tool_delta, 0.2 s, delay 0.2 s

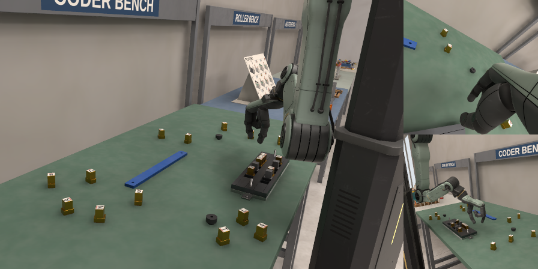R 221 384 1222, 4 100 7, -53 -3 85, 15, tips 20 33 149, 21 80 150, 8 53 89, -13 48 80. Base. Camera 1323, 3 31 95, 100 -9 0

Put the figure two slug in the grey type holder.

R511574502501500536500t500500501i500500500m500500501r500500500
